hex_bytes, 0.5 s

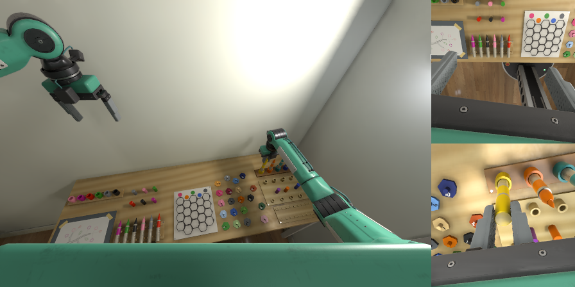R 302 754 513, 0 100 0, 98 0 18, 19. L -366 303 368, 0 100 0, 100 0 0, 110. Base. Head 0 49. Camera 902, 0 76 65, 100 0 0

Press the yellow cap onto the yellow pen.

7CC7F88BF8047DC7FFEB67FB7F68007FB807800000800800800800800
